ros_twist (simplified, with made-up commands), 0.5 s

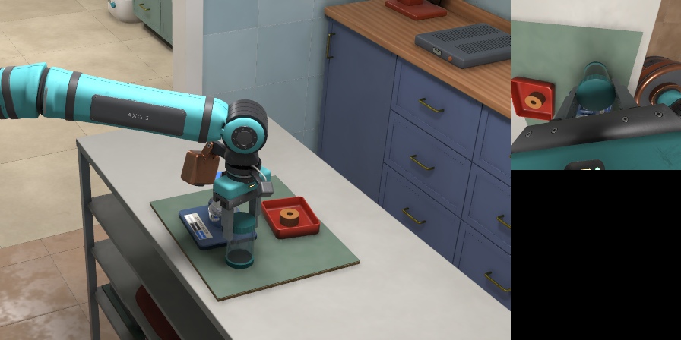R 762 -115 91, 0 0 -100, -82 -57 0, 58. Camera 537 -1515 1024, 15 86 -49, 99 -15 4

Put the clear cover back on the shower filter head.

twist: {linear: {x: -0.002, y: 0.011, z: 0.120}, angular: {x: 0.00, y: 0.01, z: 0.14}}
gripper: {position: 0.052}
